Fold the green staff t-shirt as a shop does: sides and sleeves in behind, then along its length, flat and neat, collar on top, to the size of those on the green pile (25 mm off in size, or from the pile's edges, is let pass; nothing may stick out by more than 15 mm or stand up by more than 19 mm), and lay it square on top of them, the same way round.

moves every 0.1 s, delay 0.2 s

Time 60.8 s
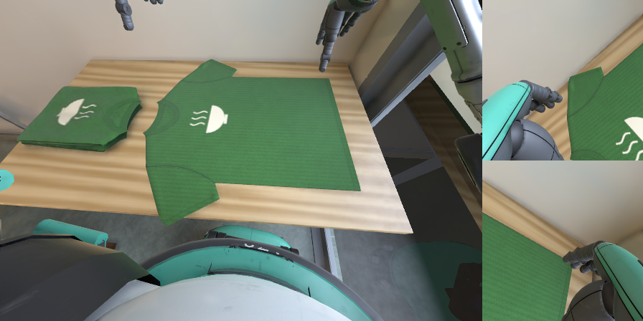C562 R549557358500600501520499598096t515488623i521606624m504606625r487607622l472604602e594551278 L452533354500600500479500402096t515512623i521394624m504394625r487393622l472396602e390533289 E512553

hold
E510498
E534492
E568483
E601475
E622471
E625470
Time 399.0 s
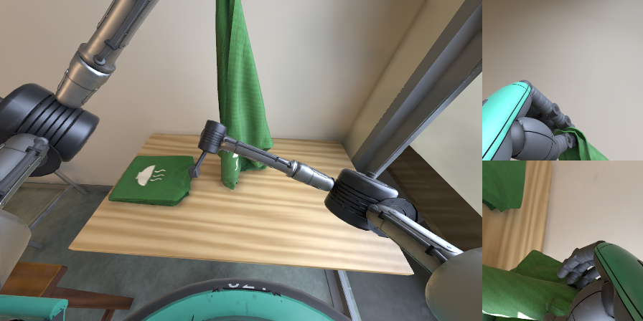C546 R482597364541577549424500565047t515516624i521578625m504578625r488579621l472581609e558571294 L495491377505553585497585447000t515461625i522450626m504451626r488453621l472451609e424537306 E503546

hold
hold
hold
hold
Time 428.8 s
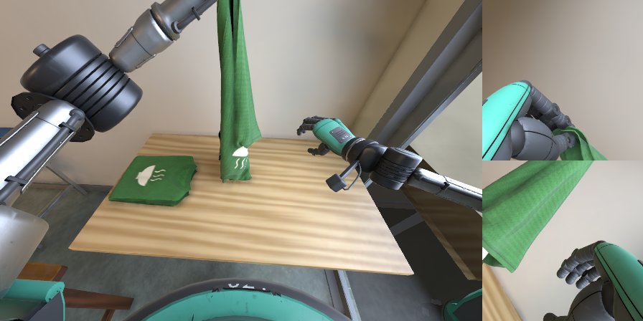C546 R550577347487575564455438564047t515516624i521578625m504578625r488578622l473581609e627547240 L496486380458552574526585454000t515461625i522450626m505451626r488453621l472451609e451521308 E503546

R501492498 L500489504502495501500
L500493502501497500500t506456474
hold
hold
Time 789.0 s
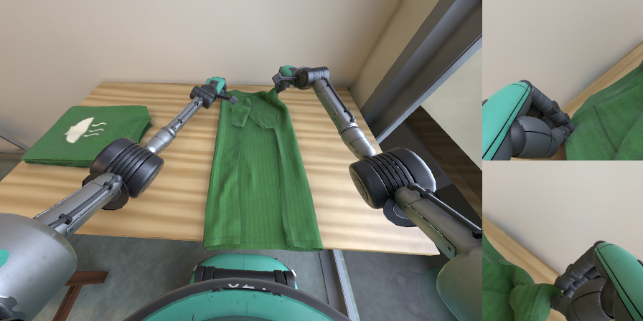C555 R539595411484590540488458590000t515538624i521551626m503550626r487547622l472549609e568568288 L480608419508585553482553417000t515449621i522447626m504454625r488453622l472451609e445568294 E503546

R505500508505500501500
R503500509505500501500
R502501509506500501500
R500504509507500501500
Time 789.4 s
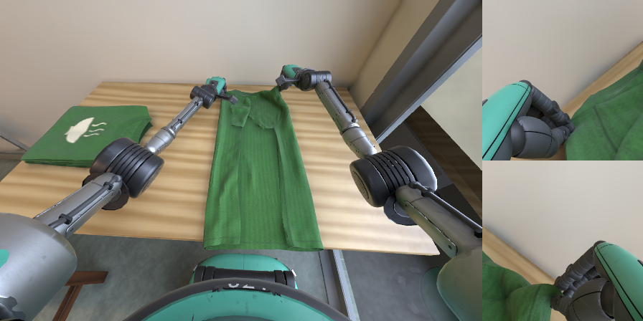C555 R541595415483587546488452587000t515538624i521551626m503550626r487547622l472549609e568567289 L480608419508585553482553417000t515449621i522447626m504454625r488453622l472451609e445568294 E503546

R498507508507500501500
R496509508506500501500
R496509507505500500500
R496509505504501500500
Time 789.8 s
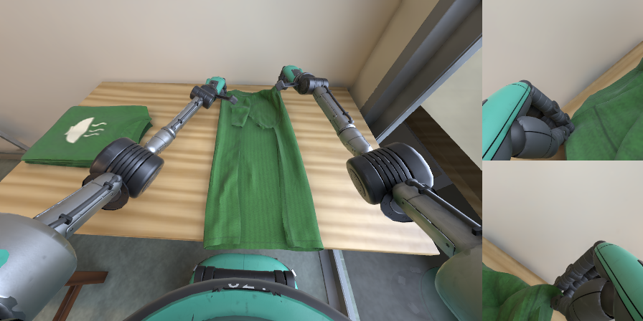C555 R541597418482582554489444582000t515538624i521551626m503550626r487547622l472549609e565566290 L480608419508585553482553417000t515449621i522447626m504454625r488453622l472451609e445568294 E503546

R495509502
R493509500
R493508500
R492507500
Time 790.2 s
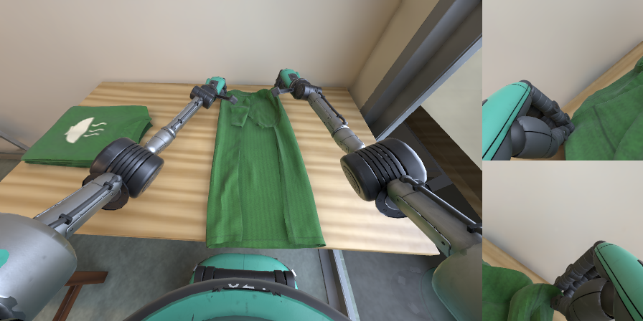C555 R539600419482580557490441580000t515538624i521551626m503550626r487547622l472549609e562565291 L480608419508585553482553417000t515449621i522447626m504454625r488453622l472451609e445568294 E503546

R493506500
R495504500
hold
hold
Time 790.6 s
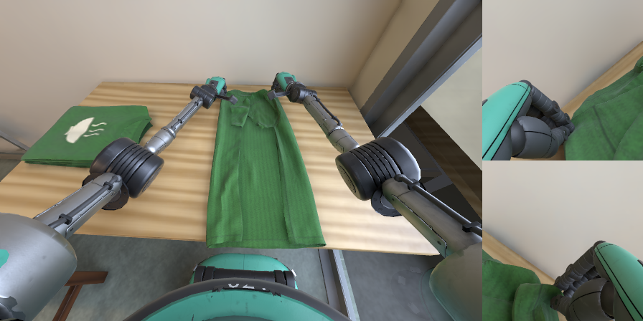C555 R536603419482580557490441580000t515538624i521551626m503550626r487547622l472549609e560564291 L480608419508585553482553417000t515449621i522447626m504454625r488453622l472451609e445568294 E503546

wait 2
Rt506538479i497477489m502490494r500502500l500502500
Rt503518492i499497498m501503498r499512501l498509501
Rt501493499i500514500m501515500r500521501l498521501
Rt501483500i500520500m501520500r499525501l500522500
Rt501478501i499520500m501520500r501515499l501513499
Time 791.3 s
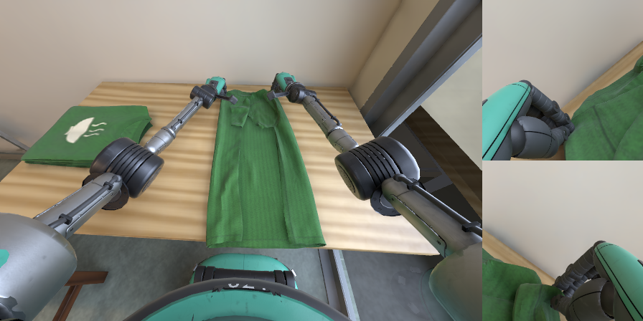C555 R536603419482580557490441580001t515540623i521555626m504556625r487558623l471558610e560564291 L480608419508585553482553417000t515449621i522447626m504454625r488453622l472451609e445568294 E503546

Rt500485501i500512499m500510500l501507499
Rt500495500i500504499m500503500l501504499
hold
Rt500501500i500499500m500499500
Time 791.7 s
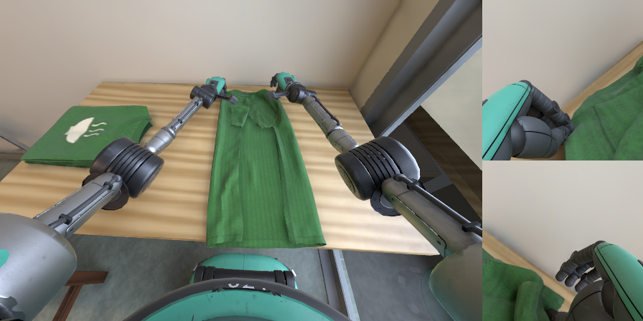C555 R536603419482580557490441580038t515520624i521573625m504574625r488573622l472573609e560564291 L480608419508585553482553417000t515449621i522447626m504454625r488453622l472451609e445568294 E503546

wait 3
R500499501
R500497501499499500500
R499494500
R500492500498500500500
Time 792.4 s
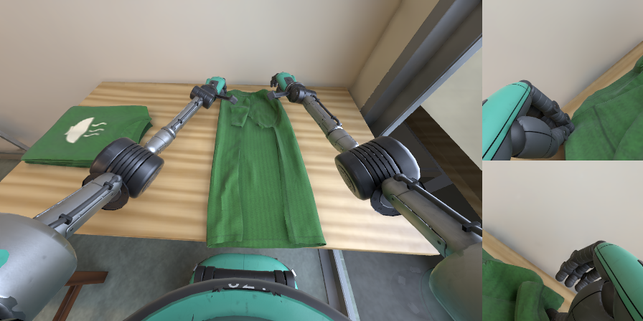C555 R536602419482581556489441580036t515521624i521572625m504573625r488573622l473575609e560564291 L480608419508585553482553417000t515449621i522447626m504454625r488453622l472451609e445568294 E503546

R501491499497500500500
R501489500496500499500
R502489499496500499500
R501487498495500499500
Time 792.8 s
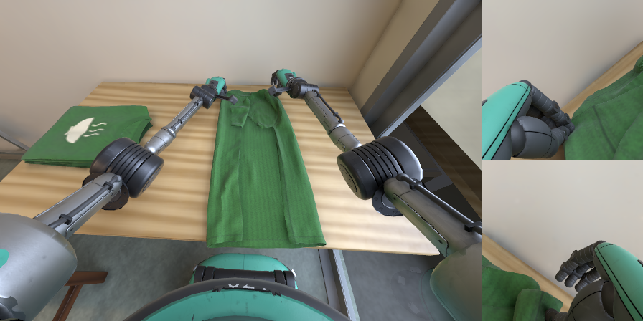C555 R536599419482583553489445583036t515521624i521572625m504573625r488573622l473575609e561564291 L480608419508585553482553417000t515449621i522447626m504454625r488453622l472451609e445568294 E503546

R503487496494500499500
R504485493492500499500
R506486489491499498500
R507485486490498498500
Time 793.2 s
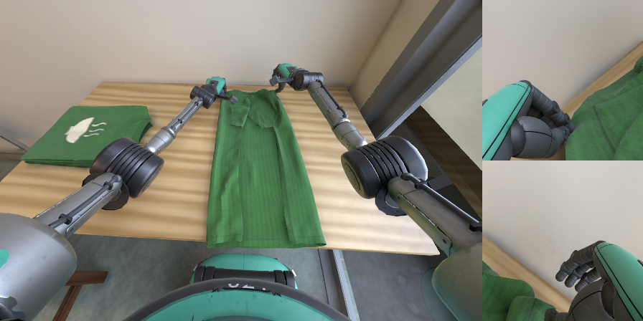C555 R537593417483587546488452587036t515521624i521572625m504573625r488573622l473575609e564564291 L480608419508585553482553417000t515449621i522447626m504454625r488453622l472451609e445568294 E503546

R508486483489498497500
R508486482489498497500
R508488481489498497500
R508488481489498497500
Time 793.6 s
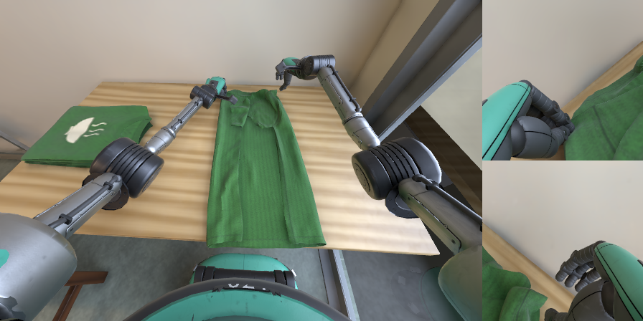C555 R541588410486593533485465593036t515521624i521572625m504573625r488573622l473575609e569564290 L480608419508585553482553417000t515449621i522447626m504454625r488453622l472451609e445568294 E503546

R509489483489498497500
R507491485490498498500
R505494490493499498500
R502497495497499499500
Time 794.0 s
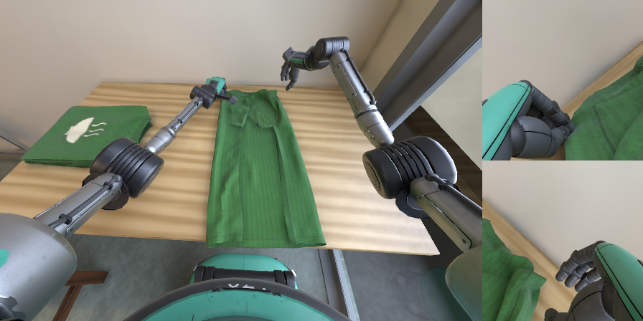C555 R544584402489598518481480596036t515521624i521572625m504573625r488573622l473575609e573562290 L480608419508585553482553417000t515449621i522447626m504454625r488453622l472451609e445568294 E503546

hold
hold
hold
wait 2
R500501501
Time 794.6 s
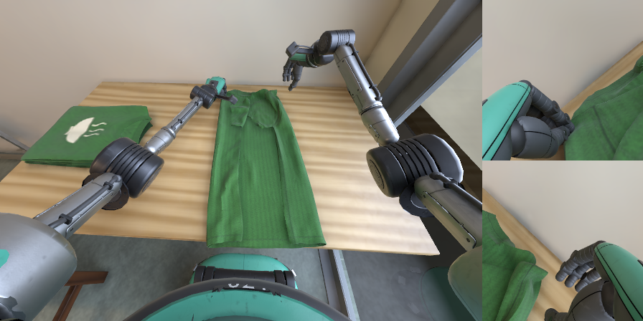C555 R545583401490598516480482596036t515521624i521572625m504573625r488573622l473575609e573561290 L480608419508585553482553417000t515449621i522447626m504454625r488453622l472451609e445568294 E503546

hold
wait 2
R498501501500497498500t500494500i500506500m500506500r500507500l500506500
R496502501500493496500t500490500i500511500m500510500r500511500l500508500
R495502501500490495500
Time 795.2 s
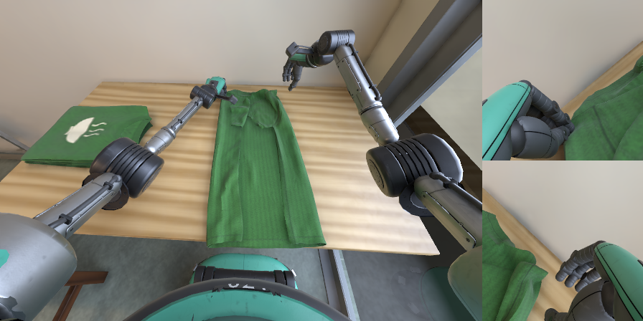C555 R544583401490598516479483596038t515520624i521573625m504574625r488574622l473576609e573561290 L480608419508585553482553417000t515449621i522447626m504454625r488453622l472451609e445568294 E503546

R495503500500489495500m500505500l500504500
R495504500501488494500l500503500
R495505500501487493500
R494505501502487493500
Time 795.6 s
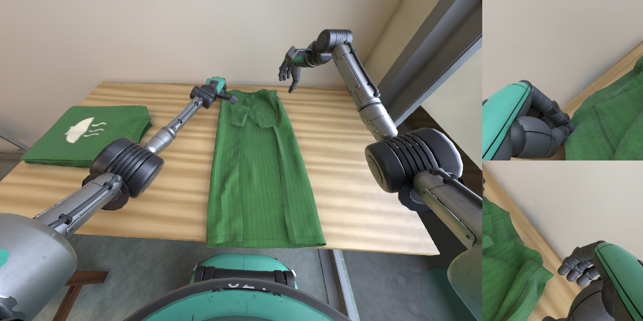C555 R542585401496599515463484592056t515511624i521583625m504583625r488584622l473584609e572559292 L480608419508585553482553417000t515449621i522447626m504454625r488453622l472451609e445568294 E503546

R494506501502486493500
R493507500502486493500
R494507500502486493500
R494508500503486493500
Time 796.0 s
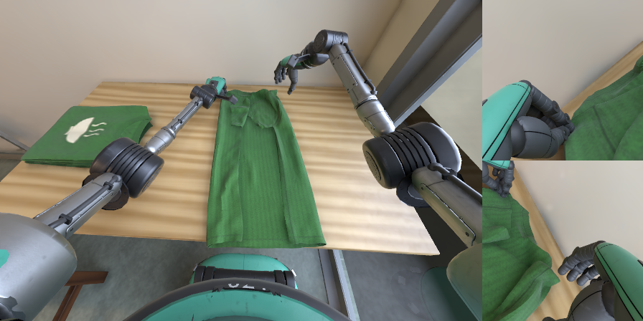C555 R540587401503598518445487582057t515511624i521583625m504583625r488584622l473585609e570557293 L480608419508585553482553417000t515449621i522447626m504454625r488453622l472451609e445568294 E503546

R495508500503485493500
R495510500503486493500
R495509500504487494500
R495510500504488494500
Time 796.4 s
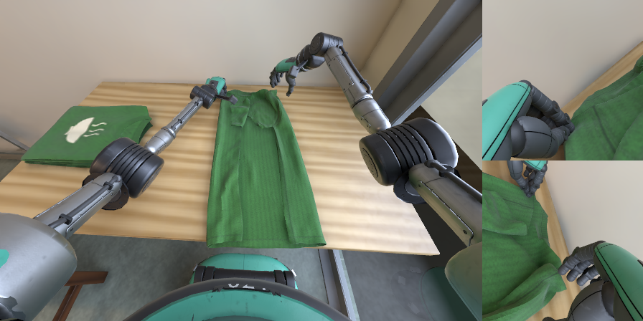C555 R538590401509597523428490569057t515511624i521583625m504583625r488584622l473585609e567556294 L480608419508585553482553417000t515449621i522447626m504454625r488453622l472451609e445568294 E503546

R496510500503489494500
R496510501503490495500
R496510501503490496500
R497511501503491496500
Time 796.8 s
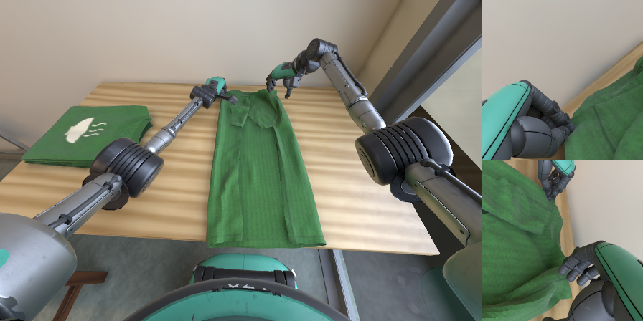C555 R537594401512595530417493556057t515511624i521583625m504583625r488584622l473585609e566556294 L480608419508585553482553417000t515449621i522447626m504454625r488453622l472451609e445568294 E503546

R498511501503492496500
R498511501503493496500
R498511501503493497500
R498510501502494497500
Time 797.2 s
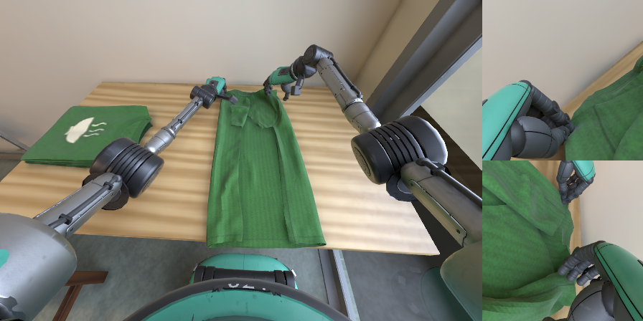C555 R536599402514593535411496545057t515511624i521583625m504583625r488584622l473585609e564556294 L480608419508585553482553417000t515449621i522447626m504454625r488453622l472451609e445568294 E503546

R498511501502495497500
R498509501502496498500
R499509501502496498500
R500508501501497498500
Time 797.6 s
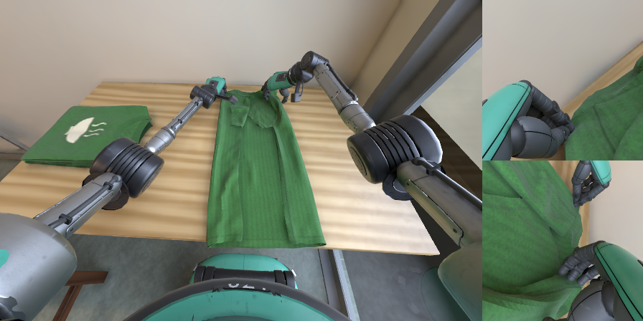C555 R535603402515591539408499538057t515511624i521583625m504583625r488584622l473585609e562555295 L480608419508585553482553417000t515449621i522447626m504454625r488453622l472451609e445568294 E503546

R499507501501498498500
R499504501
R500502501500499500500
hold
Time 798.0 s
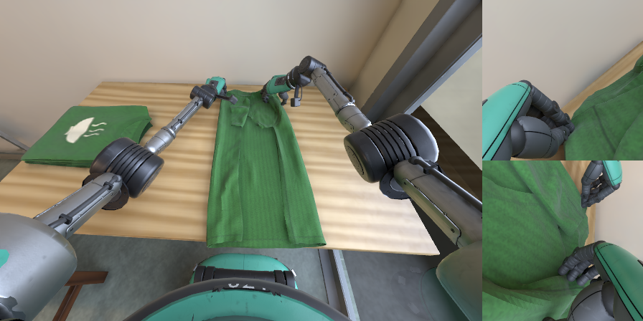C555 R535605403516590541406500535057t515511624i521583625m504583625r488584622l473585609e561555295 L480608419508585553482553417000t515449621i522447626m504454625r488453622l472451609e445568294 E503546

hold
hold
R499500500t500504500i500497500m500497500r500497500l500496500
R499499500t500506500i500495500m500495500r500495500l500494500
R499499500i500495500m500495500r500495500l500494500
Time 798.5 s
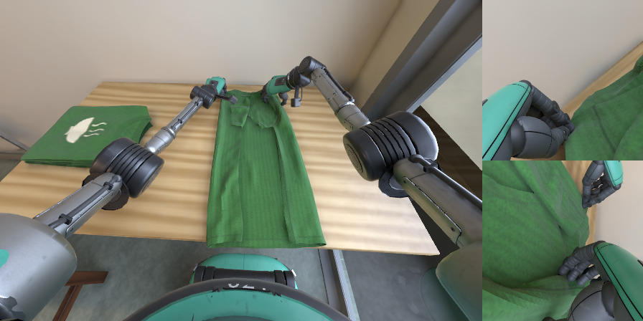C555 R535605403515590541406500535056t515511624i521583625m504582625r488583622l473584609e560554295 L480608419508585553482553417000t515449621i522447626m504454625r488453622l472451609e445568294 E503546

Rt500505500i500495500m500495500r500495500l500494500
Ri500495500m500495500r500495500l500494500
Rt500504500i500495500m500495500r500495500l500494500
Ri500495500m500495500r500495500l500495500
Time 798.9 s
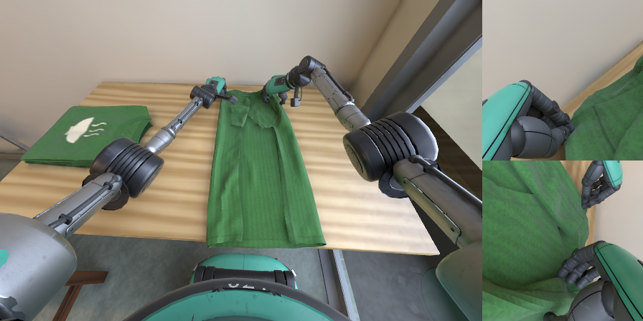C555 R534605403515590541406500535043t516518624i521576625m504576625r488577622l473576609e560554295 L480608419508585553482553417000t515449621i522447626m504454625r488453622l472451609e445568294 E503546

Rt499504500i500495500m500495500r500495500l500495500
Ri500496500m500495500r500495500l500495500
Rt500504500i500496500m500495500r500495500l500495500
Rt500504500i500496500m500495500r500495500l500495500
